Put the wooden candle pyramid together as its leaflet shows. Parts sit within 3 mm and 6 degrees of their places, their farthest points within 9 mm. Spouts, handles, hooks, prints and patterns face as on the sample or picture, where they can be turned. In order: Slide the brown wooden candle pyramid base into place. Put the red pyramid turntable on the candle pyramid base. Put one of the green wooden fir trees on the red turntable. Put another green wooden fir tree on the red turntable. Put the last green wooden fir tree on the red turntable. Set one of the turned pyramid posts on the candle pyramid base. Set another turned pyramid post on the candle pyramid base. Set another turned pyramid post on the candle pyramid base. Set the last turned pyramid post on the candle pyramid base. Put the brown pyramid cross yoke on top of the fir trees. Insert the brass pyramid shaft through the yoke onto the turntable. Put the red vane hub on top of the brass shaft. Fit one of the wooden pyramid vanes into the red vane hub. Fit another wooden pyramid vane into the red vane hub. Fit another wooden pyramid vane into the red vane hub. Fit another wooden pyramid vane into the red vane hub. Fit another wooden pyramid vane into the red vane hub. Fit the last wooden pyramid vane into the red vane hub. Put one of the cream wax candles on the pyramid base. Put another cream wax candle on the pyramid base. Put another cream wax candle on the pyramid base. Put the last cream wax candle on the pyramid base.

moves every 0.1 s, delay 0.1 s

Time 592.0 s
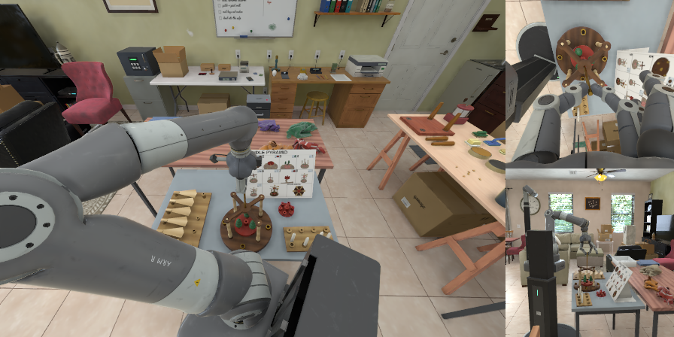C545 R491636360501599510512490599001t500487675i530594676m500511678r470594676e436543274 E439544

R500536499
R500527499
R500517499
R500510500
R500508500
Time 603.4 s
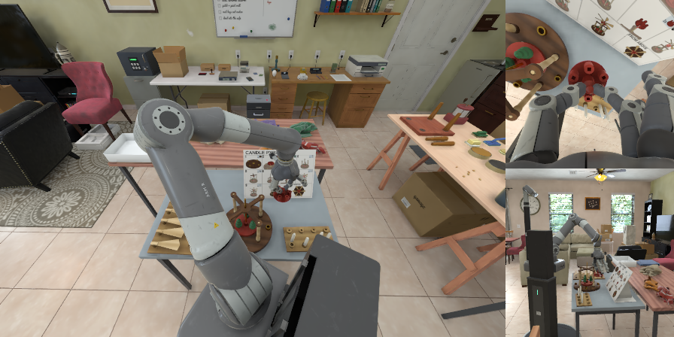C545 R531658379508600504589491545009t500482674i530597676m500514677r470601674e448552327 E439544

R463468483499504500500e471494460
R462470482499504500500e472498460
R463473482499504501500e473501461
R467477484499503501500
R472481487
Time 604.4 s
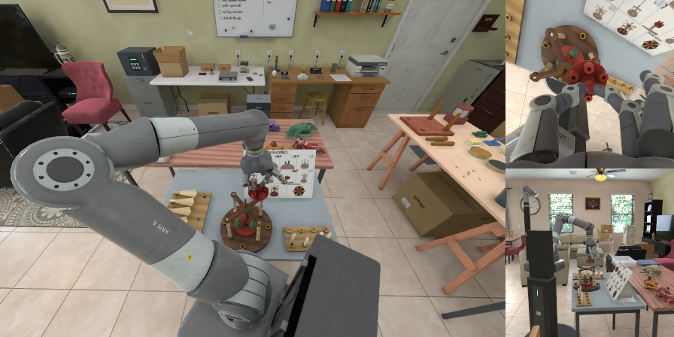C545 R505639366509600503592491538009t500482674i530596676m500514677r470601674e428552298 E439544

hold
hold
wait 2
R492500496
R483500492
R477500489
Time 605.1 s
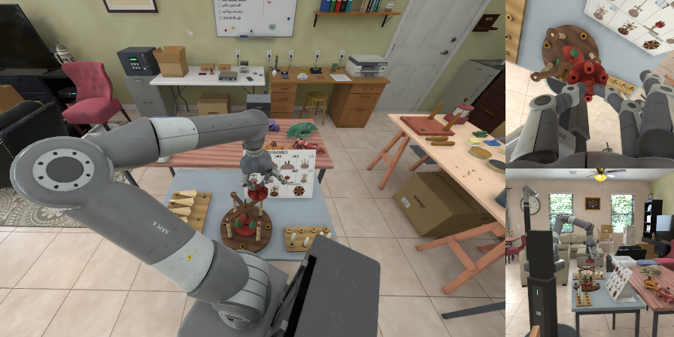C545 R502639365508600503592491538009t500482674i530596676m500514677r470601674e425554294 E439544

R476500488
R479500489
R483501491
R490502495
R497503499
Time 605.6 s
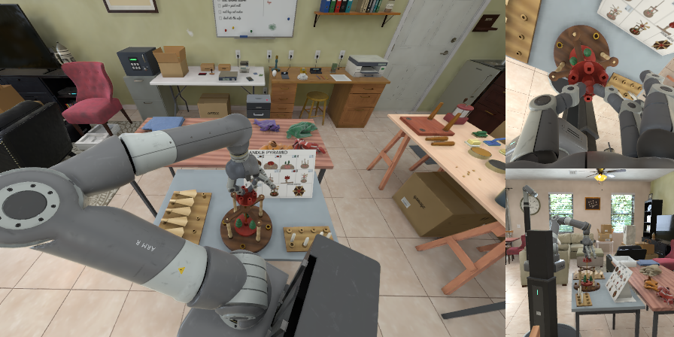C545 R492640360509600503592491538009t500482674i530595676m500514677r470601674e420558285 E439544

R500505500499499501500
R500507500
R500508500500500500500
R500510500
R499511499
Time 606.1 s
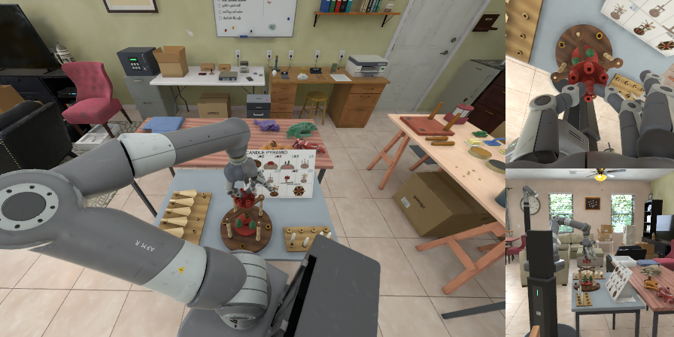C545 R491643360508600503592491539009t500483674i530596676m500514677r470601674e419558286 E439544

R500512499
R500513500
R500513500
R500509500
hold
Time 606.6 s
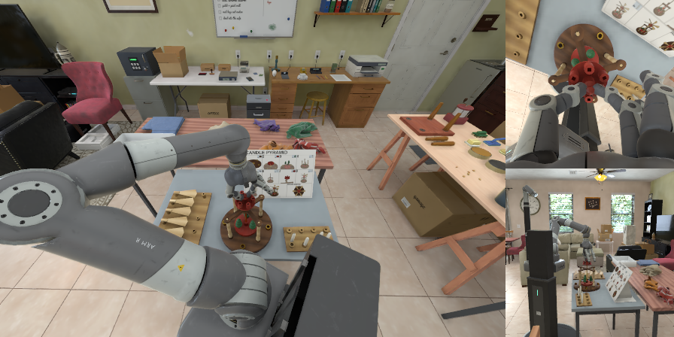C545 R491647360508600503592491539008t500484673i530595676m500515677r470601674e419560288 E439544

hold
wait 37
Rt500519492i500499500m500466482
Rt500516494i500501499m500471486r500501499
Rt500512496i500503498m500476489r500502498
Rt500509498i500507497m500482493r500503498
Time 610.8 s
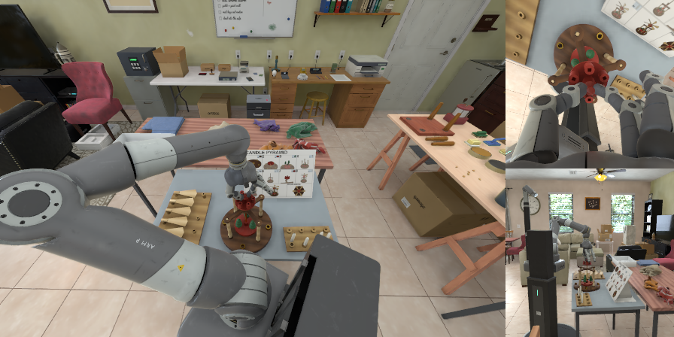C545 R491647360508600503592491539008t500484673i530595676m500515677r470601674e419560288 E439544

Rt500506499i500509496m500487495r500504497
Rt500502500i500510494m500493498r500506496
R500507499t500501500i500502499m500496499r500502499
R500505499t500500499i500494503m500499500r500498502
R500503499t500498500m500501500
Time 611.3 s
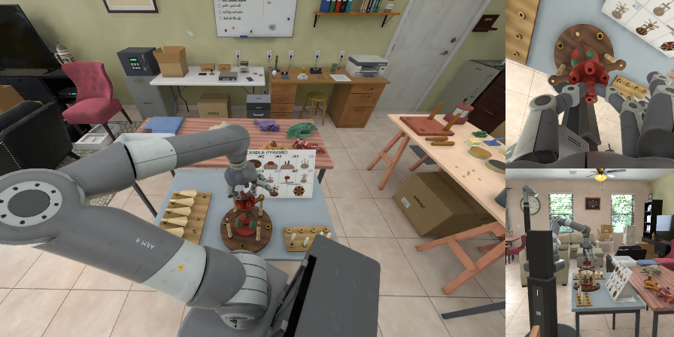C545 R491647360508600503592491539010t500483674i530605671m500517677r470606670e419559287 E439544

R500501500m500499500
R500500500i500498501m500501500
Rt500498500r500499500
R500497500m500501500
R500490500
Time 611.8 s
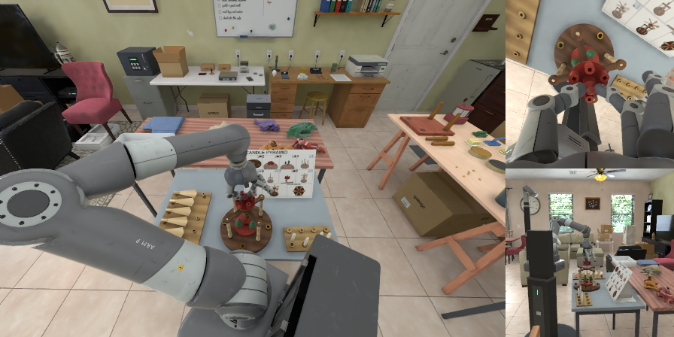C545 R491647359508600503592491539014t500481674i530599675m500518677r470602673e419559287 E439544

R499482500
R499478500
R492480502500499500500t500499501i500512493m500502500r500511493
R481485507499496500500t500497502i500516490r500516489
R468495511498493499500i500518488r500516489
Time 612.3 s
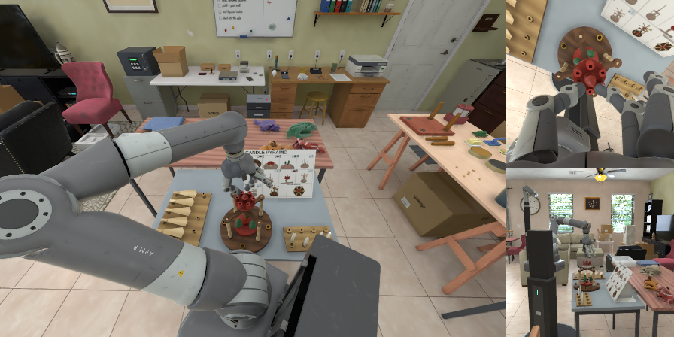C545 R487636361508600503591491541018t500479674i530607670m500520678r470610668e420557282 E439544

R458506515498489499500i500515490r500512491
R453515517498486499500t500498501i500510492r500508494e491510495
R452520517498485499500i500507494r500505496e490512499
R453523516498485499500r500503497e491512501
R453524516498485500500e491512502
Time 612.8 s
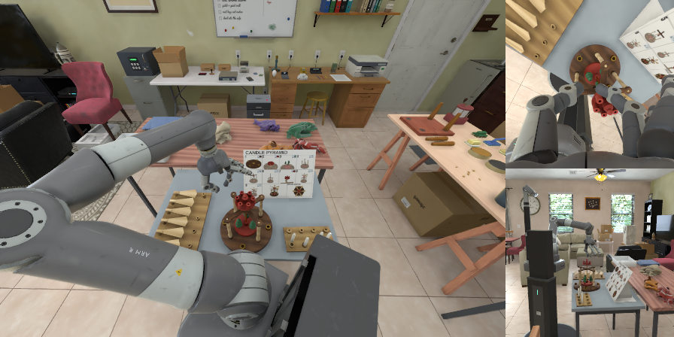C545 R462644370511599500577491563021t500477676i530623658m500521678r470623658e415563279 E439544

R454524516498485500500
R454525516498485499500
R454525516499485499500i500501500
R454525516499485499500
R454524516499485499500e488521509
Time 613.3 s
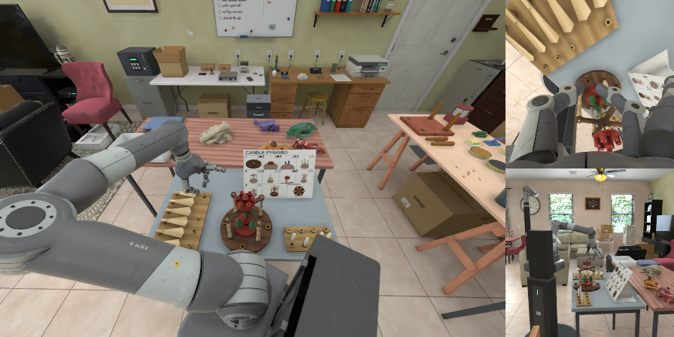C545 R439656378514599499558492581021t500477676i530625657m500521678r470624657e411569282 E439544

R454525517499485499500e488522509
R454525517499486498500
R454525516500486498500
R455526516500485499500
R455528516500485499500e491525514
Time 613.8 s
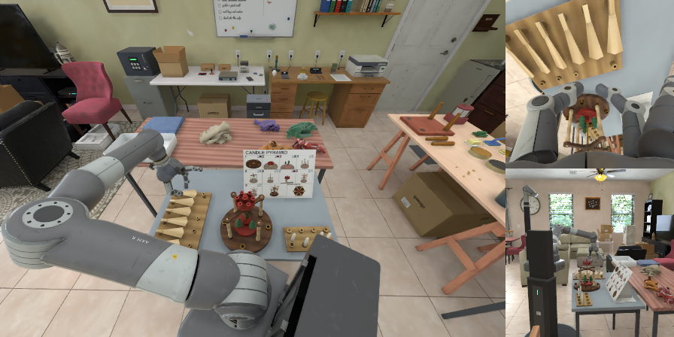C545 R410672387518598501530493595021t500477676i530625657m500521678r470624657e404583290 E439544

R458530516500485498500e491528515
R460533515500485498500e492529515
R466535513500487499500e494528514
R475537510500491500500e495527512
R484532506501494500500
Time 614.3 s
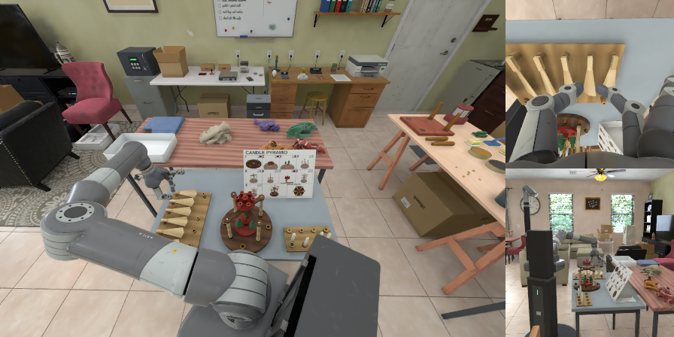C545 R391688394522598504507494600021t500477676i530625657m500521678r470624657e401596297 E439544

R494524503
R499515501
hold
R501501501500500501500
hold
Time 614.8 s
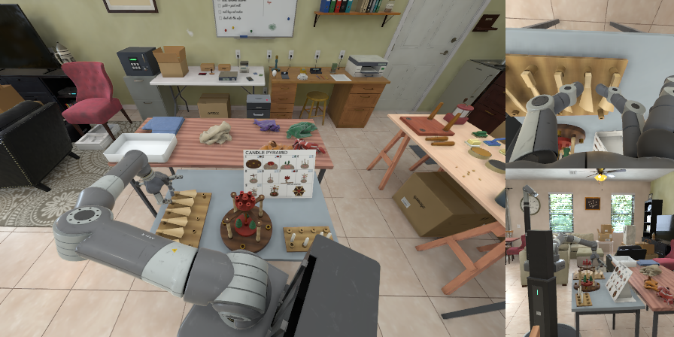C545 R389697395521597506503493600021t500477676i530625657m500521678r470624657e399603300 E439544

hold
hold
R500506500
R501513500t500504500m500497500
R501515500t500505500m500496500
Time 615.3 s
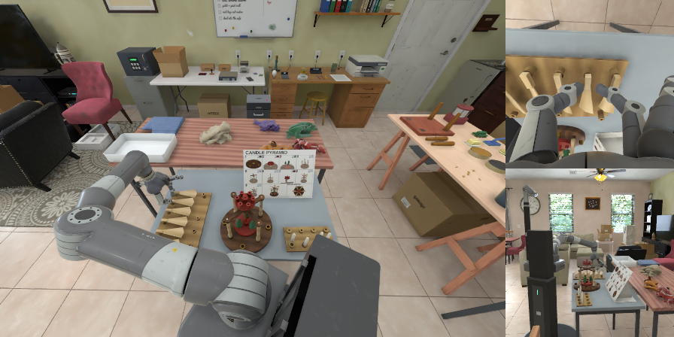C545 R389699395521598506503493600021t500477676i530625657m500521678r470624657e399604300 E439544

R500512500t500505500
R500507500t500505500m500496500
Rt500502500m500496500
Rt500499500m500496501
R500499500t500499500m500496501
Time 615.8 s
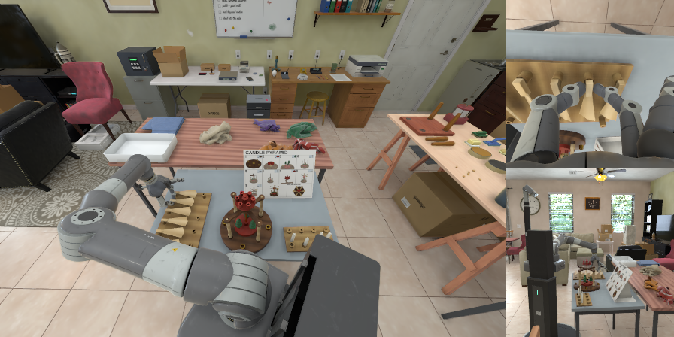C545 R389704395521598506503493600010t500481676i530625657m500515678r470624657e399606300 E439544

R500493500m500495500
R500487500t500507498i500499501m500493497r500499501
R500485500t500517493i500496503m500480489r500497503
R500487500t500525488i500492506m500468481r500494505
R500492500t500525487i500493506m500465479r500492506
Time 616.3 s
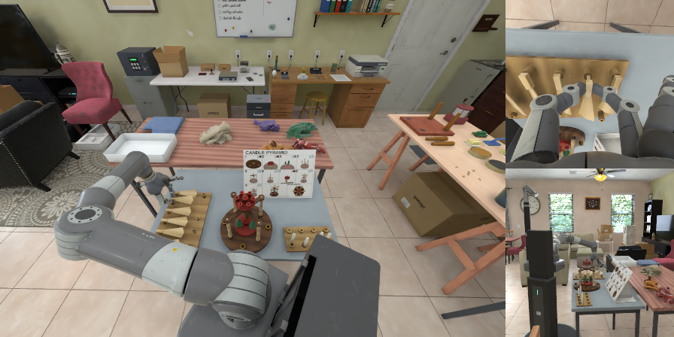C545 R389698395521598506503493600006t500483675i530620660m500512677r470622659e400603300 E439544

Rt500525488i500492506r500492506
Ri500492506r500492506
Rt500524489i500492506r500492505
R501498500i500492505m500464479r500492505
R503490499500499500500i500492505r500492505e500497496
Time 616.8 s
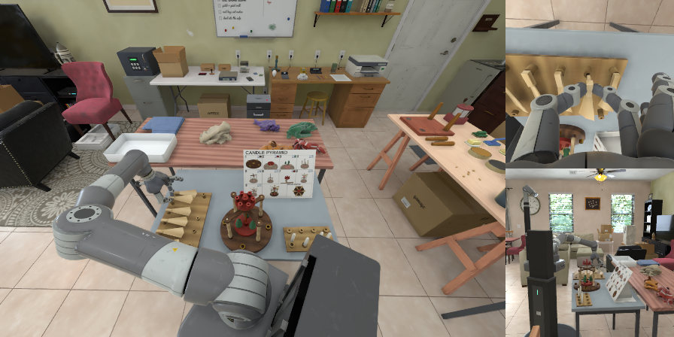C545 R389697395521598506503493600005t500484675i530610669m500512677r470609668e400602300 E439544

R507481498500498500500i500493504r500493504
R518471495500495500500i500493504r500493504
R530464493500491499500i500494503r500493504
R538464491500488499500
R542467489500487499500i500496502r500494503e512461479
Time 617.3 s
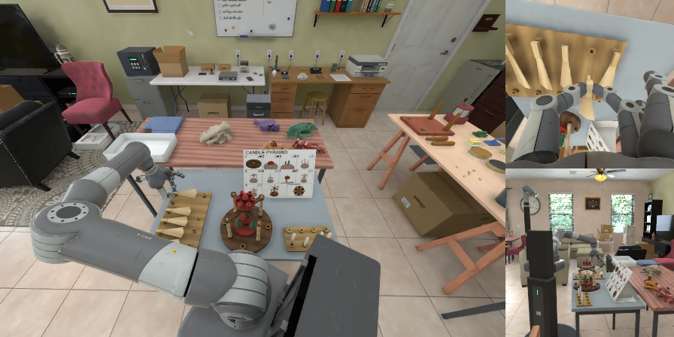C545 R401681392520598509490493599005t500484675i530599674m500512677r470599674e403587292 E439544

R545470488500487499500e514463480
R546471488500488499500i500496501e517463482
R547473489500488498500e520463485
R547474489500487498500e523463486
R548474488500487499500e526464486
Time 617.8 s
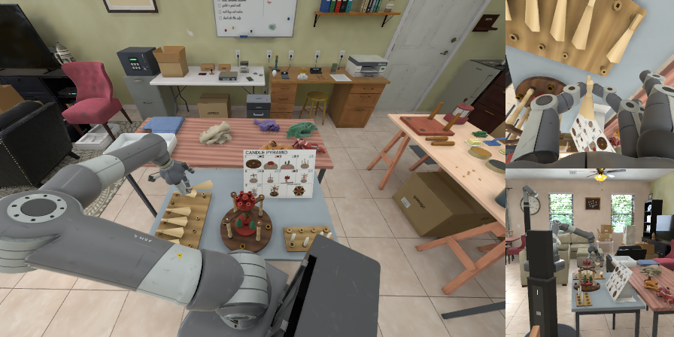C545 R424667386518597514468492594005t500484675i530595676m500512677r470595676e411570284 E439544

R548473488500487499500
R548473488500487498500
R547474489500488498500
R547475489500488498500e535470487
R548474488500487498500e537472486
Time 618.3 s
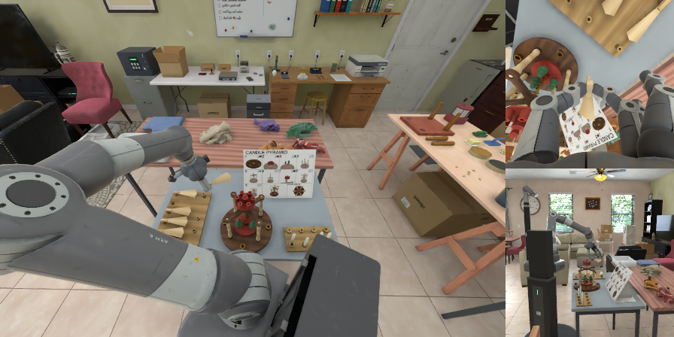C545 R453651379514597520443492582005t500484675i530595676m500512677r470595676e433545275 E439544

R548474488500487499500e539474485
R548474489500488499500
R549476489500488498500
R548478488501488498500
R548481488501488499500
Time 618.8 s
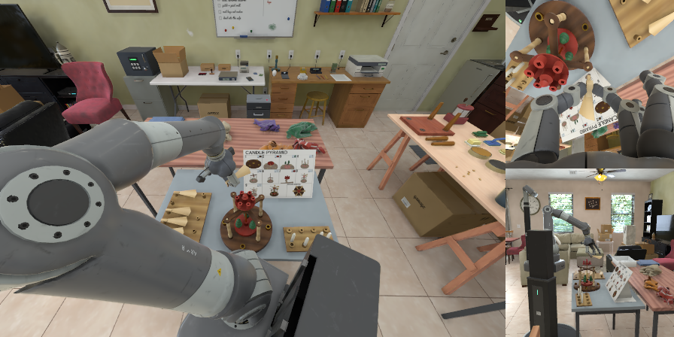C545 R479638372509597524425491565005t500484675i530595676m500512677r470595676e454534266 E439544

R545487489500489499500
R537498492500493499500
R526508495500497499500
R514514498500499498500
R504514500
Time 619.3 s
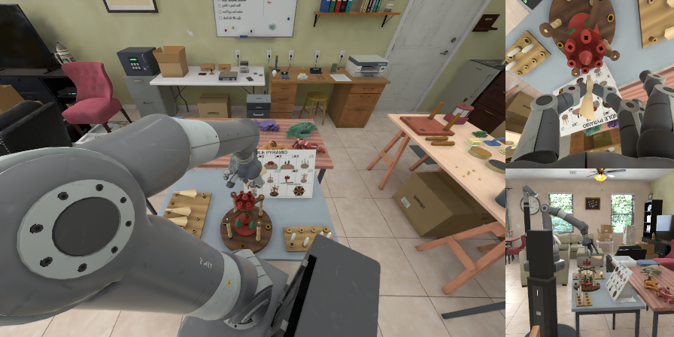C545 R496639368507597525417492555005t500484675i530595676m500512677r470595676e462531266 E439544

R500508500
hold
R500500500500500500500
hold
hold
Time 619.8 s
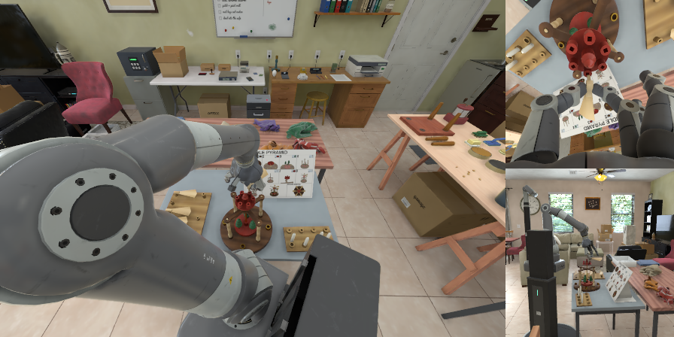C545 R497641368507597525417492556005t500484675i530595676m500512677r470595676e462530267 E439544

R500499500
hold
hold
hold
R501503499
R501505498500499501500
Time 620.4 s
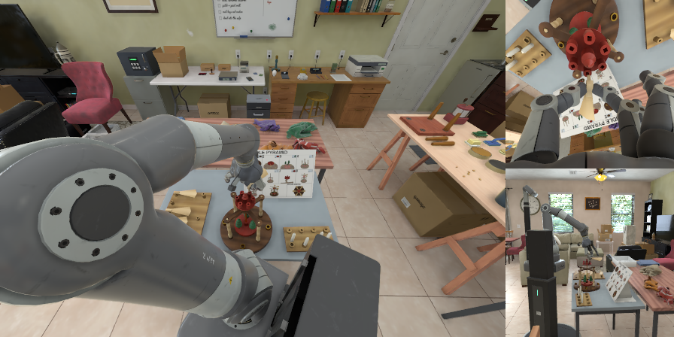C545 R497641368508597525417492555005t500484675i530595676m500512677r470595676e462530267 E439544

R501506500
R501505501
R501505501
R500504500
R499505499
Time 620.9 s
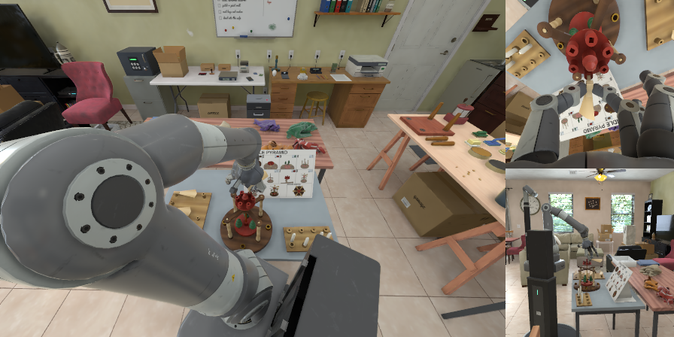C545 R497644368506597525417492555005t500484675i530595676m500512677r470595676e464530269 E439544

R499506499
R500507499
R500506499
R500504500
hold
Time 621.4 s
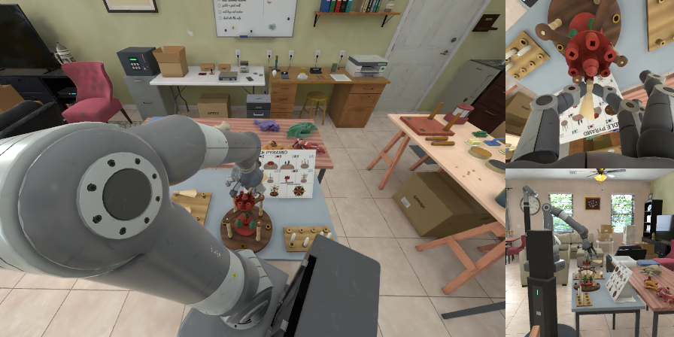C545 R497647367506597525417491555005t500484675i530595676m500512677r470595676e465529270 E439544

hold
hold
R500503499
R500505499501500499500
R500506499
R500506499
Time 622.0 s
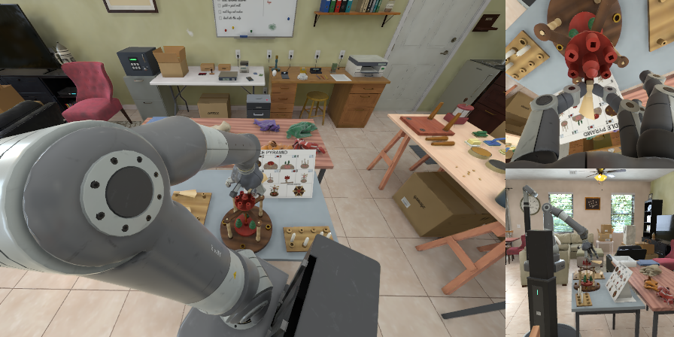C545 R497648367507596526417492555005t500484675i530595676m500512677r470595676e465529270 E439544

R501504499501502500500
R501502499501503501500
hold
hold
R499502500
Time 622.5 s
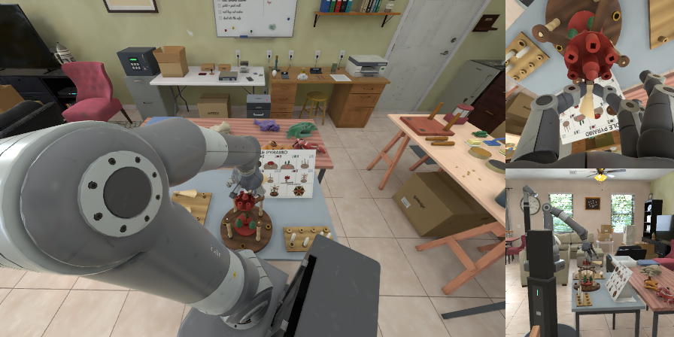C545 R497649367507596527418490557005t500484675i530595676m500512677r470595676e465529270 E439544

hold
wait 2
R500500500t500518492i500499501m500469483r500499501
R500498500t500513495m500478489
Rt500504498i500499500m500492497r500499500
Rt500499500i500500499m500501500r500500499
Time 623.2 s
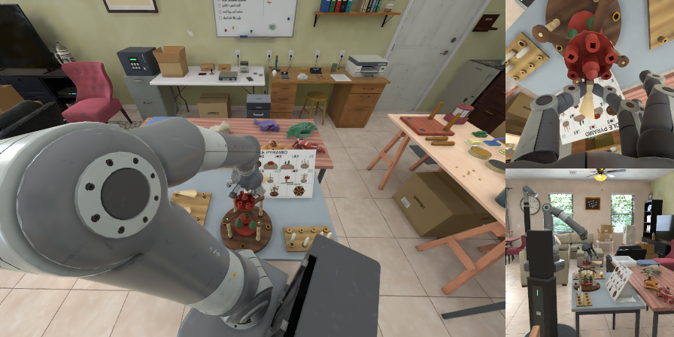C545 R497648367507596526418491557006t500483675i530594676m500512678r470595676e465529269 E439544

Rt500498500i500501499m500502500r500501499
Rt500498500m500503500
hold
Rt500498500i500502499m500502500r500502499
hold
R500498500t500500499i500511495m500502500r500511495
R500492500t500500499i500514492r500515492
R499485500t500498500i500520488m500504500r500520488
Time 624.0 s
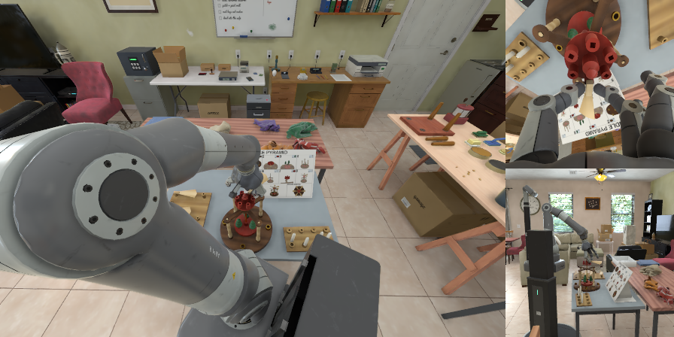C545 R497647367507596526418490557015t500480675i530601673m500517678r470602673e464530268 E439544

R496477499500501499500t500497501r500518488
R491472499500502500500i500510493
R478477500499505500500i500508495r500507494
R465487500499508500500i500506495r500503497
R455501500499511500500i500506496r500502498e477512491
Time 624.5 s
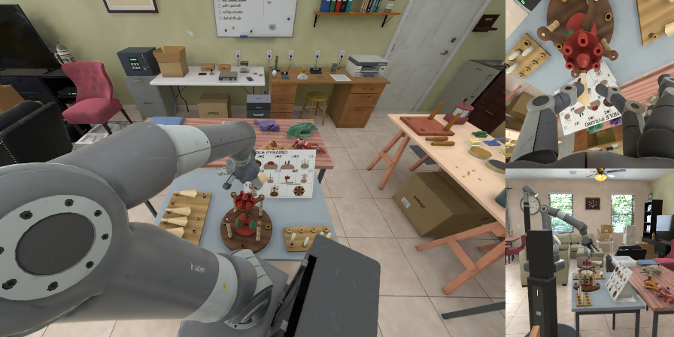C545 R492636367508596526421491560020t500478676i530619661m500521678r470623659e456533262 E439544

R450511499499512500500e477512496
R451518500499512501500r500505496e473514499
R451522500499512501500
R451524499500512501500r500503497
R452524499500512502500
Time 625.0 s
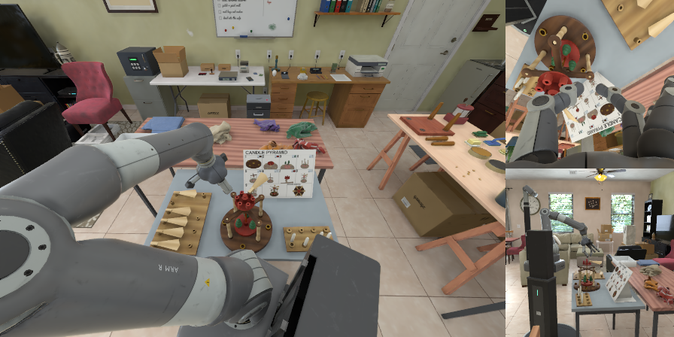C545 R463644367515596521438493578020t500477676i530625657m500521678r470624657e436545260 E439544

R452524499500512502500
R452525500500511502500
R452525500499511502500e469529503
R453524500499512501500
R452525500500512501500
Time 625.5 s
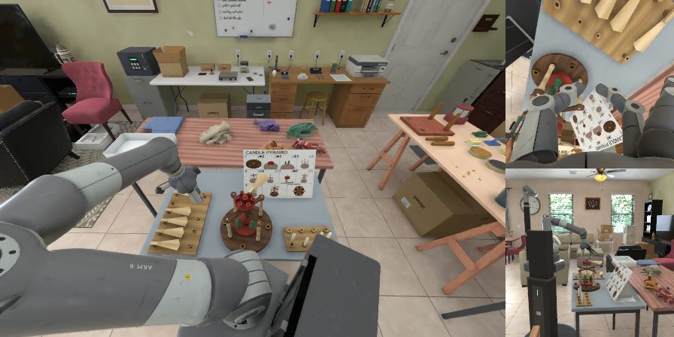C545 R436657366519597516458493591020t500477676i530625657m500521678r470625657e418561262 E439544

R452525500500512502500
R453524499500512502500
R453525500500512502500
R454527500500511502500e480534506
R455528500500511502500e481535508
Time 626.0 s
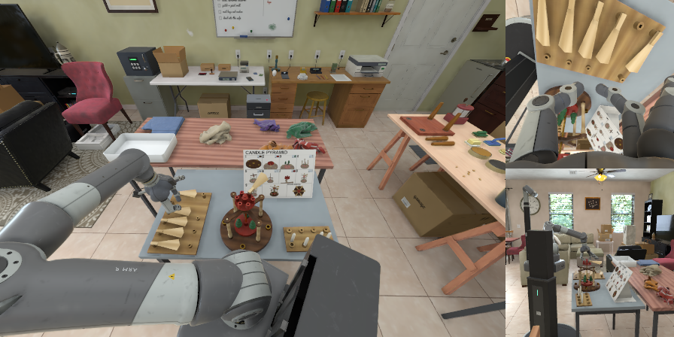C545 R410672366521597511481493598020t500477676i530625657m500521678r470625657e406579264 E439544

R457530500500512502500e484534510
R460533500500512502500e486534511
R469535500500508502500e488532510
R478534501500505502500
R489527501
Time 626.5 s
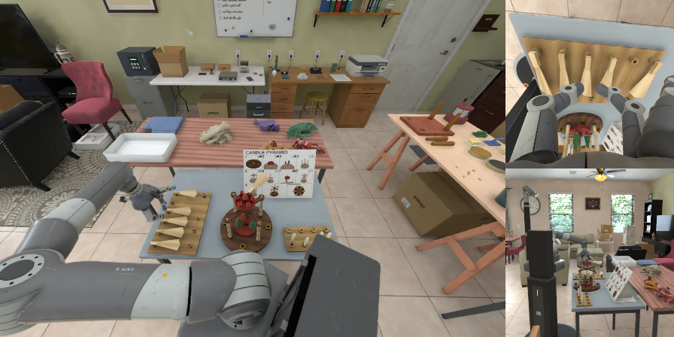C545 R389691365522597506501494600020t500477676i530625657m500521678r470625657e398598270 E439544

R497518501
R500508500501500501500
hold
hold
hold
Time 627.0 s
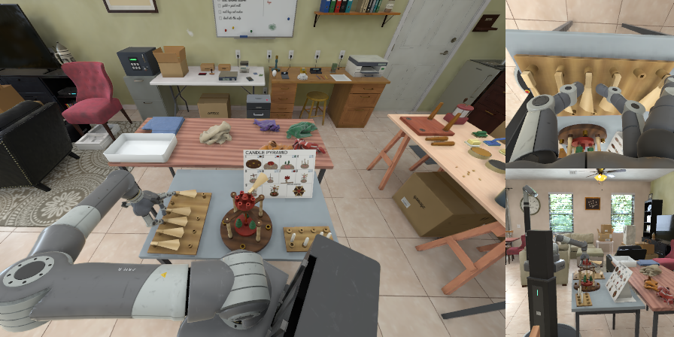C545 R387697366521598506503493600020t500477676i530625657m500521678r470625657e397601270 E439544

hold
R500506501
R500513501t500504500m500496500
R500514501t500505500m500495500
R500512500t500505500m500495500
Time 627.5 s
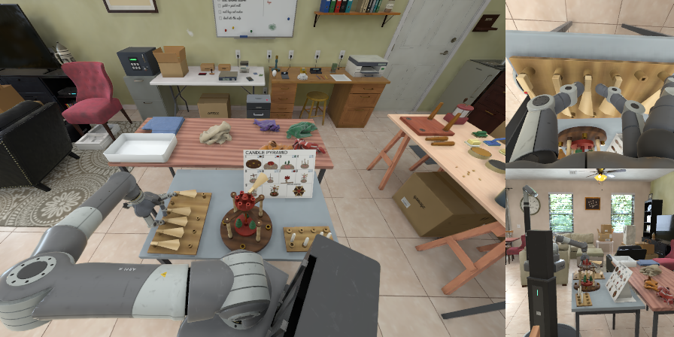C545 R387702366521598506503493600016t500480676i530625657m500519678r470625657e397603271 E439544

R501507500t500505500m500495500
Rt500499500m500495500
Rt500499500m500495500
R500499501t500502499m500499499
R500494501t500512496i500497503m500487494r500496503
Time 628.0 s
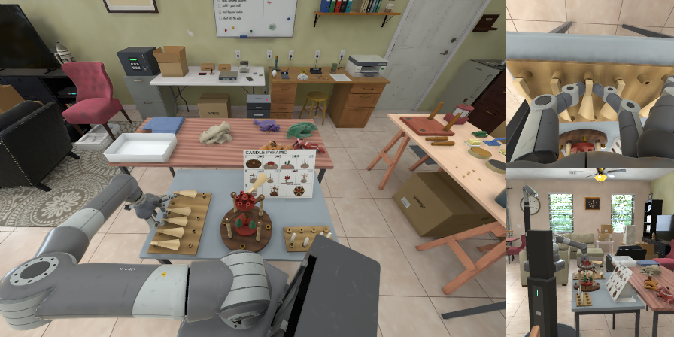C545 R387703366521598507503493600010t500480676i530625657m500514679r470625657e397604271 E439544

R500487500t500521491i500493506m500474486r500493506
R500485500t500527487i500493506m500465479r500493506e502492498
R501487500i500492506r500492506e501495499
R500492500t500524488i500492506m500465479r500492506e501496499
Ri500492506r500492506e500499501
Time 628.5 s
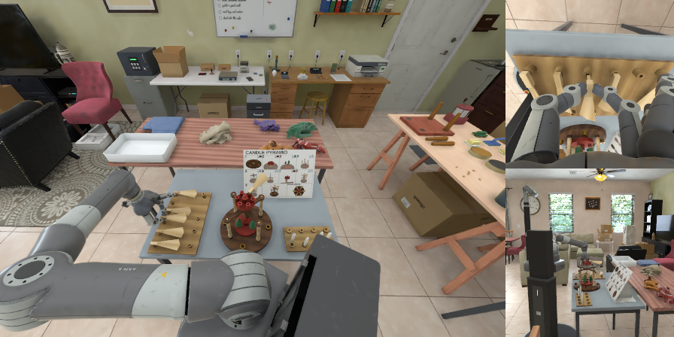C545 R388697366521598507503493600005t500484675i530615665m500513677r470615665e397600270 E439544

Ri500492505r500492505
Ri500492505r500492505
R500498500i500492505r500492505
R501491500i500492505r500492505
R503482500500502500500r500492504
